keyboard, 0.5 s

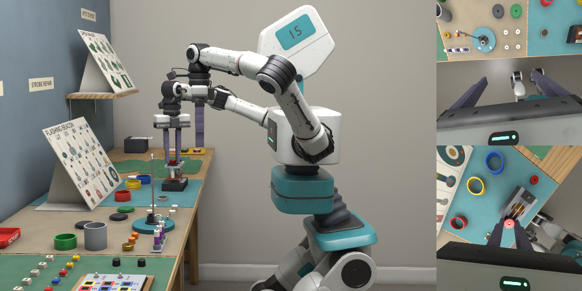R -170 355 1941, 0 100 0, 93 0 37, 29. L -57 233 1604, 0 100 0, -5 0 100, 128. Base. Camera 476, 0 15 99, 100 0 0

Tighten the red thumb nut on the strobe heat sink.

R> f1 e59 x28
